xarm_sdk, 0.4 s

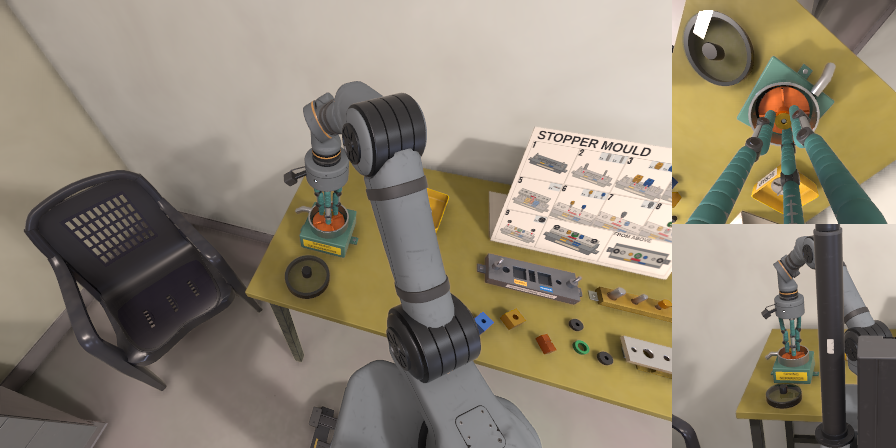R 502 362 943, 0 0 -100, 22 98 0, 26. Base. Camera 11 190 1585, 58 18 -80, 29 -96 0
arm.set_servo_cartesian([502.4, 362.1, 942.8, -180.0, -0.1, 167.3])
arm.set_gripper_position(174)
base.move(0.0, 0.0, 0.0)

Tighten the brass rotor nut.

arm.set_servo_cartesian([502.4, 362.0, 942.8, -179.7, 0.3, 115.5])
arm.set_gripper_position(0)
